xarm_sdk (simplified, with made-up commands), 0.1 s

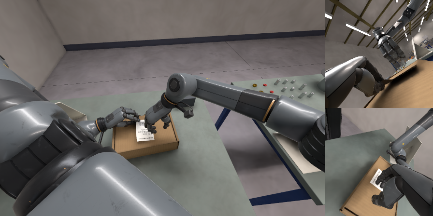R 338 223 143, 10 -9 -99, -73 67 -13, 30, tips 16 23 123, 26 70 124, 6 70 124, -15 71 121. L 327 350 111, 71 -41 -58, -52 25 -82, 0, tips 17 -35 123, 24 -48 124, 6 -48 125, -13 -41 61. Base. Head 36 50. Camera 113 44 617, 52 38 -77, 59 -81 0
right.set_servo_cartesian([337.9, 223.0, 142.7, -172.3, -0.2, -132.4])
right.set_gripper_position(265)
right.move_thumb(16.4, 23.3, 123.2)
right.move_index(25.6, 69.9, 124.3)
right.move_middle(5.6, 69.6, 124.3)
right.move_ring(-14.7, 70.6, 121.2)
left.set_servo_cartesian([327.1, 350.1, 110.6, -125.4, -2.0, -118.4])
left.set_gripper_position(0)
left.move_thumb(17.0, -35.0, 123.1)
left.move_index(23.6, -48.2, 124.2)
left.move_middle(5.6, -47.6, 124.6)
left.move_ring(-13.3, -41.2, 61.3)
base.move(0.0, 0.0, 0.0)
head.move(36.0, 50.1)

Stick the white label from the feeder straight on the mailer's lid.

right.set_servo_cartesian([314.0, 246.4, 129.9, -172.2, -0.1, -132.4])
right.set_gripper_position(266)
right.move_thumb(16.3, 23.3, 123.2)
right.move_index(25.9, 69.7, 124.3)
right.move_ring(-15.0, 70.6, 121.2)
left.set_servo_cartesian([325.3, 352.2, 106.8, -125.3, -1.3, -118.9])
left.set_gripper_position(2)
left.move_thumb(17.1, -38.7, 122.1)
left.move_index(23.7, -46.8, 123.7)
left.move_middle(5.6, -46.1, 123.9)
left.move_ring(-13.2, -41.2, 61.9)
head.move(35.9, 50.1)
